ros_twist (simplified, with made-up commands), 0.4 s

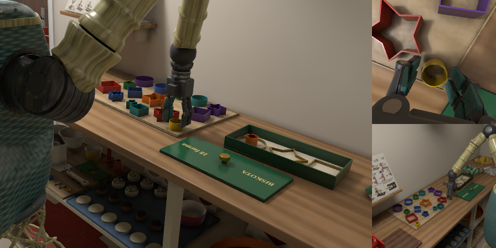R 574 -266 46, -1 0 -100, -9 -100 0, 63. Base. Camera -546 -835 533, 84 40 -37, 46 -88 9

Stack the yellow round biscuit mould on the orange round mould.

twist: {linear: {x: 0.000, y: 0.000, z: -0.022}, angular: {x: 0.00, y: 0.00, z: 0.00}}
gripper: {position: 0.063}
cmd_vel: {linear: {x: 0.000, y: 0.000}, angular: {z: 0.000}}
